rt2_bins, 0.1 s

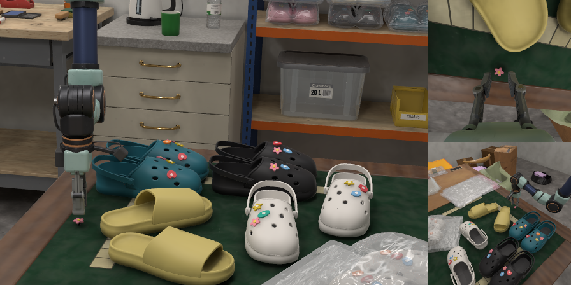R 94 -363 51, 1 -3 -100, 21 -98 3, 34. Camera 572 -1741 705, -13 94 -33, 99 14 3

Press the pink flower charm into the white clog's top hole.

0 128 127 123 130 128 115 164
